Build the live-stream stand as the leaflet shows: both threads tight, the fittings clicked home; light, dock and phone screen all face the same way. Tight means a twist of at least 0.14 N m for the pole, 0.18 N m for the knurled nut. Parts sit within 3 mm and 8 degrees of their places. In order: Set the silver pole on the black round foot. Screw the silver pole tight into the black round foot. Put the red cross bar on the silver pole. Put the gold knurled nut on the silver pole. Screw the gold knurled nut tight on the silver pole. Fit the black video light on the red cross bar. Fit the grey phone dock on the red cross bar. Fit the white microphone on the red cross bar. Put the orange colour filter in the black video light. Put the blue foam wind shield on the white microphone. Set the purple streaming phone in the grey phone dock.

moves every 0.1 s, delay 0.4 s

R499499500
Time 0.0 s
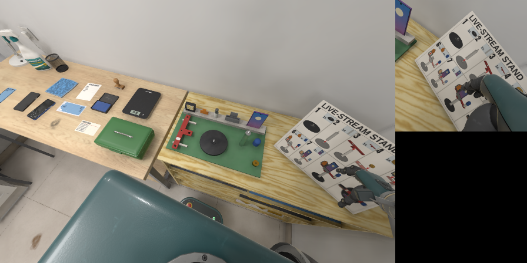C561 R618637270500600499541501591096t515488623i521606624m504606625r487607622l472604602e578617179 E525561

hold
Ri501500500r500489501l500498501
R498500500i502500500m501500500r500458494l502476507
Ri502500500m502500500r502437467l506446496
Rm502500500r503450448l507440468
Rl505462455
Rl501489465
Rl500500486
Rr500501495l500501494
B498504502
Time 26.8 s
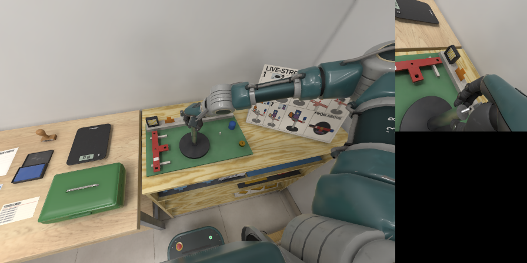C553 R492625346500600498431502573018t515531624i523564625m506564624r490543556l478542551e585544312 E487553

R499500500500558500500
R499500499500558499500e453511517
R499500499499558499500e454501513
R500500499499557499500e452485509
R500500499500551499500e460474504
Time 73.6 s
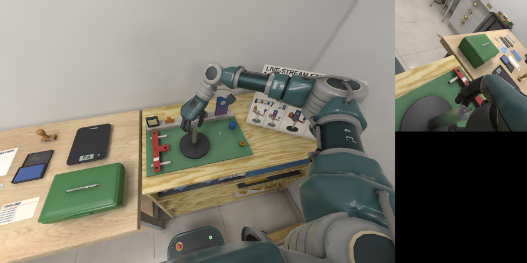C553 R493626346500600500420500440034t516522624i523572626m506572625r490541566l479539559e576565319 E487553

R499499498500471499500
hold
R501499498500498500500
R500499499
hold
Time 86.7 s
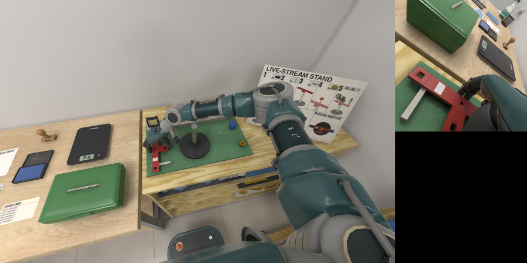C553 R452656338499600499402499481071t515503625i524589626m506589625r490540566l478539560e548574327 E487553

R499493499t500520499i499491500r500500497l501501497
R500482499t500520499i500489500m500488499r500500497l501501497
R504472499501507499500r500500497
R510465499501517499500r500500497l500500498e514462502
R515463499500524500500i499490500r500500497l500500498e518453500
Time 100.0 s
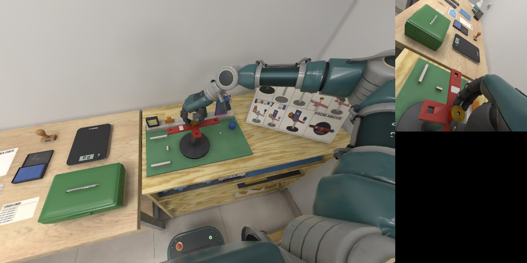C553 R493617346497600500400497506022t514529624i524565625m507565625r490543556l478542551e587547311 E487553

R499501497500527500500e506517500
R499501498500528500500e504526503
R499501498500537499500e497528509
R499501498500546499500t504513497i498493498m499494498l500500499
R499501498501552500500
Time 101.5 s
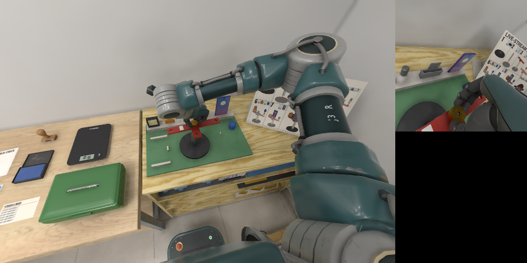C553 R493617346501600502570498571022t515529624i523565625m506565624r490543556l478542551e555546327 E487553

hold
Rt502512497i500494499m500496499
Rt501505499i500498500m500498500
Rt500499500i500501500m500501500
Rt500499500
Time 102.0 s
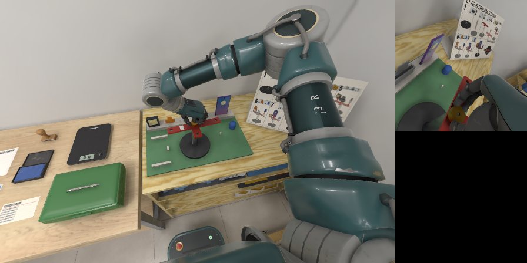C553 R493617346503600501594497533022t514528624i523565625m506565624r490543556l478542550e542537327 E487553

R499500498t500499500i500502500m500502500
Rt500499500i500503500m500503500
Rt501496500i500505500m500505500
Rt501493500i500506500m500506500r500500503l500499501
Rt501495500r500498506l501498505
Rt501498500r500497507l501499504
R499500499500498500500r500499504l501499506
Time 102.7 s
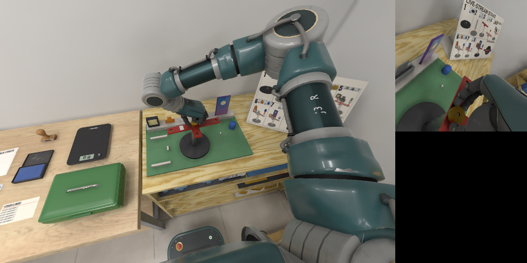C553 R493617346503600500594497533027t514525625i524567626m506567625r490543556l478542550e541537326 E487553

R499500499500481500500r500500502
R500499498500459500500r500500502l500499504e520486494
R501498497500447500500r500500502l500500502
R501498497500444499500
R500499497500443499500r500499501e547494487
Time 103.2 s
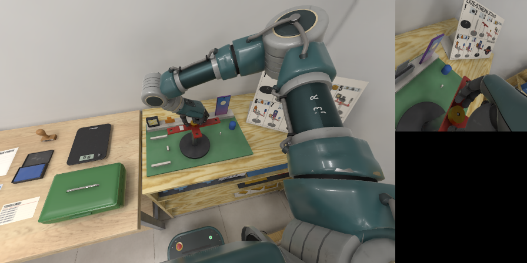C553 R493617346503600500594497534038t515520625i524573626m506573625r490541563l479540556e541537326 E487553

R500500498500443500500r500499501
R500500498499443501500e563510478
R500499498500444500500
R500498499501449501500
R500499499500455501500
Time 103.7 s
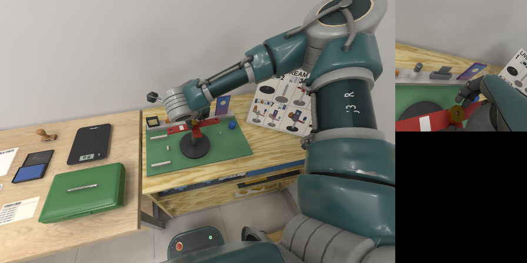C553 R493617346502600502531497595038t515520625i524573626m506573625r490541565l478539559e558531322 E487553

R499500500499459500500
R499499501500467501500e505486491
R499499501500475501500
R500499500500478501500e497492498
R499499500500479500500e505509500
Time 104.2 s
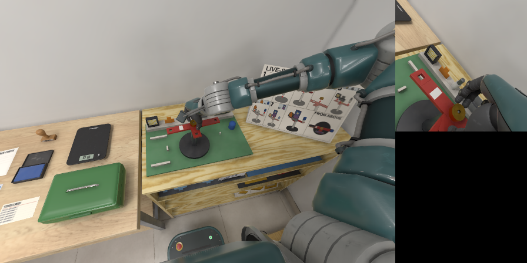C553 R493617345499600502440498580038t515520625i524573626m506573625r490540566l478539559e583535311 E487553

R500499500500478500500e513527501
R500500499500474500500e514541503
R499500499500469500500e511547505
R499500499500467500500e501546509
R499500499500462500500e492540512
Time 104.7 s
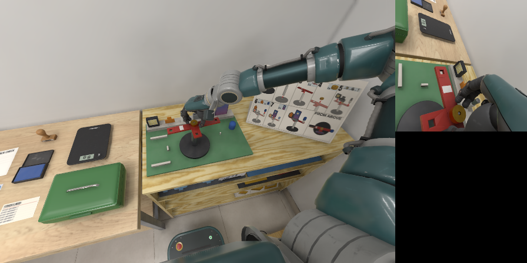C553 R493617346498600501409497541038t515520625i524573626m506573625r490540566l478539559e584531309 E487553

R499500499500453500500
R498499499500445500500
R497499500499443500500
R498500500499443500500e450506525
R498500499500443499500
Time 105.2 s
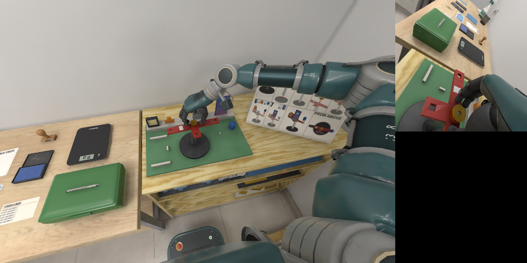C553 R493617346497600499401497486038t515520625i524573626m506573625r490540566l478539559e586552312 E487553

R499499499501442499500
R499500499501442499500
R498500499501443498500
R498499499501443498500
R499499499501453498500
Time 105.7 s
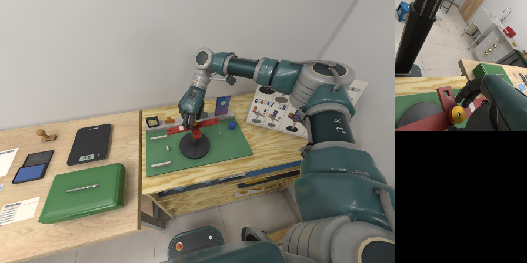C553 R493617346497600496460495408038t515520625i524573626m506573625r490540566l478539559e564559324 E487553

R500499500502475498500
R500499500502492499500
hold
hold
hold
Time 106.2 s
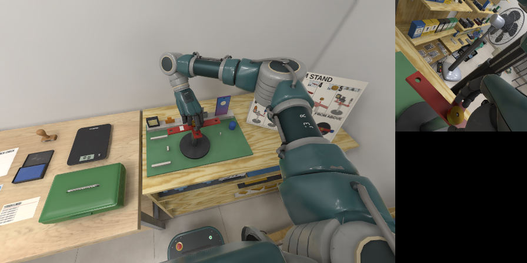C553 R493617345501600494555495417038t515520625i524573626m506573625r490540566l478539559e545559329 E487553

hold
Re490469498
R498500498
hold
hold
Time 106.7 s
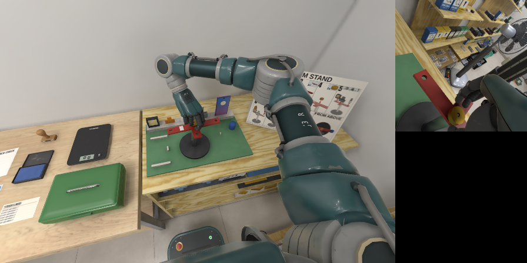C553 R493617346502600496561496421038t515520625i524573626m506573625r490540566l478539559e544558329 E487553

hold
Rt500503500i500497500m501499501
Rt500509500i500491500m501493501
Rt500509500i500491500m500491500
Rt500506499i500497499m500497499
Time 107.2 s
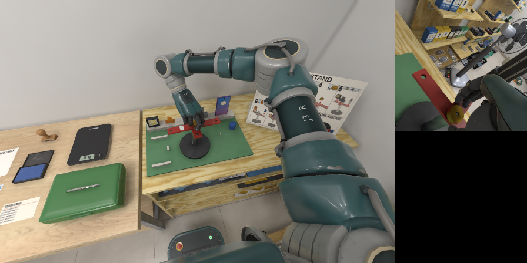C553 R493618346502600496561496421038t515520625i524573626m506573625r490540566l478539559e542550329 E487553

Rt500509497i499495498m500497498r500500497l501500498
Rt501513496i499494498m500496498
R500499499500503500500t501512497r500500497l501500497
R500499498500521500500i499493499r500500497
R500499498500543500500m500495498l501500498e521506498
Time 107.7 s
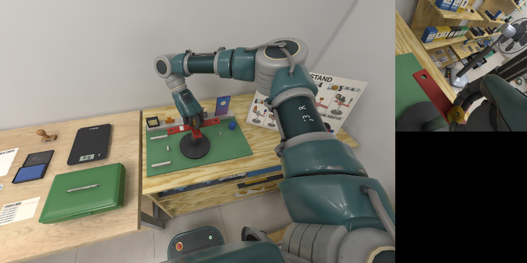C553 R493618346502600496561496421025t515527625i524567626m506566625r490540566l478539559e542550329 E487553

R501499499500554500500t502512497i499492498m500496499r500500497l500500498
R502499499500557500500t503513497l500500498e539505494
R501499498500558501500t504513497r500501497l500500498
R501499498500558501500l500501498e552499484
R501499498500557501500t505513497r500501498l500501498
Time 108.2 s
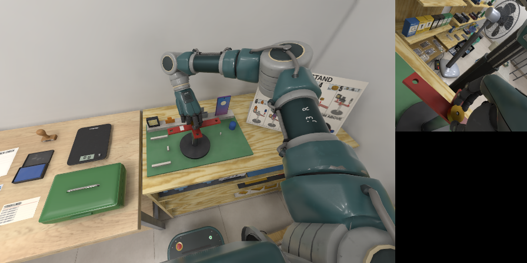C553 R493617346501600496534496406021t514529624i524566625m506564624r490540561l479539556e546551328 E487553

R500499497500557500500e549493477
R500499497500558500500t506513497r499501499l500501499
R500499497500557501500e539484474
R499499497501548501500
R499499497501538501500t506512497i498492498m500496499r500501499l500501499
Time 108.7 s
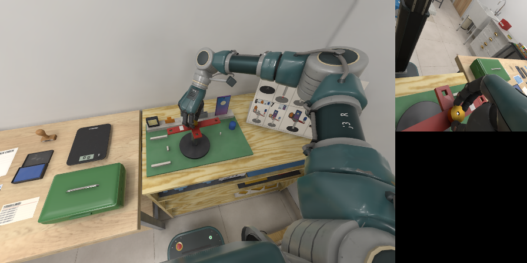C553 R493617346498600497436496423021t513529624i524565625m506565624r490541558l479540552e570551322 E487553

R498500497500533500500e505474490
R498500497500530500500
R498499497501526500500
R499499496501522500500e490472496
R498500496500521500500e497489498
